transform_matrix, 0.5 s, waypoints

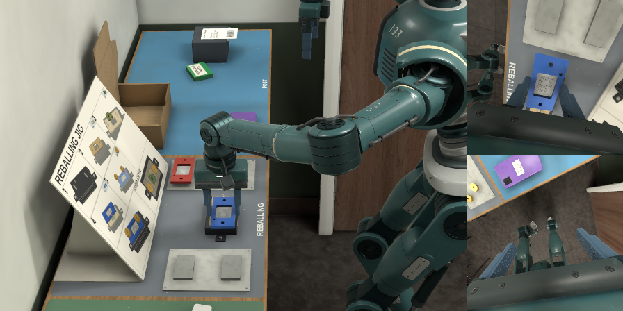R 332 -118 1105, 0 0 -100, 0 -100 0, 110. L 453 354 921, 0 0 -100, 98 19 0, 51. Base. Camera 105 1566 1929, 21 -80 -57, -97 -23 -4
right matrix: 1.000 -0.001 0.000 0.332 -0.001 -1.000 -0.001 -0.118 0.000 0.001 -1.000 1.105; gripper: 0.110
left matrix: -0.189 0.982 -0.004 0.453 0.982 0.189 0.003 0.354 0.003 -0.003 -1.000 0.921; gripper: 0.051
base: 0.000 0.000 0.000

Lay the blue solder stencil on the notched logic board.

right matrix: 1.000 -0.001 0.000 0.332 -0.001 -1.000 0.000 -0.118 0.000 0.000 -1.000 1.105
left matrix: -0.181 0.984 0.003 0.471 0.983 0.181 -0.003 0.304 -0.004 0.002 -1.000 0.910; gripper: 0.040
